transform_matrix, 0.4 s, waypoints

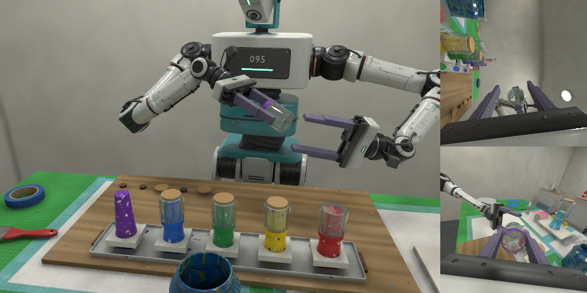R 406 89 320, 39 85 -36, 91 -42 0, 56. L 445 157 293, 32 -92 21, 13 26 96, 75. Base. Camera 1232 147 562, -90 -22 -37, -24 97 0
right matrix: 0.153 0.908 0.389 0.406 0.328 -0.418 0.847 0.089 0.932 -0.002 -0.362 0.320; gripper: 0.056
left matrix: 0.938 0.126 0.322 0.445 0.282 0.262 -0.923 0.157 -0.200 0.957 0.210 0.293; gripper: 0.075
base: 0.000 0.000 0.000

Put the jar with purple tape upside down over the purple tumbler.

right matrix: 0.144 0.907 0.395 0.409 0.308 -0.420 0.853 0.099 0.940 -0.001 -0.340 0.320; gripper: 0.050
left matrix: 0.920 0.156 0.358 0.441 0.299 0.310 -0.902 0.153 -0.252 0.938 0.239 0.296
